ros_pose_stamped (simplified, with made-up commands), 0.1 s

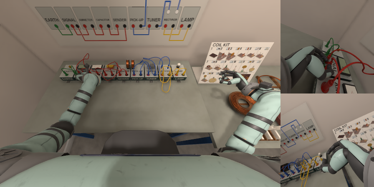R 429 -411 196, 40 85 -34, 91 -42 0, 11, tips 15 23 91, 14 56 91, 5 36 62. L 577 412 69, 90 23 -38, 31 -93 18, 5, tips 15 -27 90, 15 -53 92, 5 -36 63. Base. Head 0 55. Camera 105 -1 577, 50 0 -86, 0 -100 0
right_pose: {position: {x: 0.4289, y: -0.4107, z: 0.1962}, orientation: {x: -0.691, y: -0.439, z: -0.484, w: 0.309}}
right_gripper: {position: 0.0109}
right_thumb: {thumb_x: 0.0148, thumb_y: 0.0228, thumb_z: 0.0906}
right_index: {index_x: 0.0145, index_y: 0.0562, index_z: 0.0914}
right_middle: {middle_x: 0.0054, middle_y: 0.0365, middle_z: 0.0621}
left_pose: {position: {x: 0.5767, y: 0.4120, z: 0.0691}, orientation: {x: -0.812, y: -0.182, z: -0.555, w: 0.015}}
left_gripper: {position: 0.0052}
left_thumb: {thumb_x: 0.0149, thumb_y: -0.0266, thumb_z: 0.0902}
left_index: {index_x: 0.0153, index_y: -0.0525, index_z: 0.0917}
left_middle: {middle_x: 0.0054, middle_y: -0.0363, middle_z: 0.0626}
base: {forward: 0.0000, left: 0.0000, turn_left: 0.000}
head: {pan: 0.001, tilt: 0.962}

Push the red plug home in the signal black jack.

right_pose: {position: {x: 0.4292, y: -0.4104, z: 0.1962}, orientation: {x: -0.691, y: -0.439, z: -0.484, w: 0.309}}
right_gripper: {position: 0.0111}
right_thumb: {thumb_x: 0.0147, thumb_y: 0.0227, thumb_z: 0.0906}
right_index: {index_x: 0.0141, index_y: 0.0562, index_z: 0.0920}
right_middle: {middle_x: 0.0054, middle_y: 0.0367, middle_z: 0.0614}
left_pose: {position: {x: 0.5777, y: 0.4127, z: 0.0686}, orientation: {x: -0.812, y: -0.182, z: -0.554, w: 0.015}}
left_gripper: {position: 0.0055}
left_thumb: {thumb_x: 0.0152, thumb_y: -0.0263, thumb_z: 0.0902}
left_index: {index_x: 0.0152, index_y: -0.0527, index_z: 0.0918}
left_middle: {middle_x: 0.0054, middle_y: -0.0364, middle_z: 0.0631}
head: {pan: 0.000, tilt: 0.960}
